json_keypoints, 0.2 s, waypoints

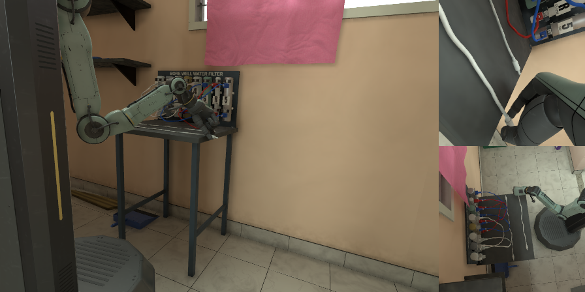R 434 -368 726, -8 -55 -83, 99 -15 0, 7, tips 20 38 149, 21 74 150, 8 52 89, -14 49 80. Base. Camera -565 -648 887, 95 23 -20, 24 -97 5
{"arm": {"points": [443.7, -302.1, 826.5, 420.8, -365.6, 726.4, 447.1, -369.5, 726.4], "thumb": [19.6, 37.8, 148.5], "index": [21.1, 74.3, 150.2], "middle": [8.0, 52.5, 89.3], "ring": [-13.7, 48.7, 79.9]}, "base": [0.0, 0.0, 0.000]}

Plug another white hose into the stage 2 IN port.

{"arm": {"points": [443.5, -302.0, 826.3, 423.7, -366.9, 726.7, 444.5, -369.8, 726.7], "thumb": [19.6, 41.8, 148.5], "index": [22.1, 69.3, 150.2], "middle": [8.0, 52.5, 89.5], "ring": [-13.7, 48.7, 80.0]}, "base": [0.1, 0.0, 0.000]}
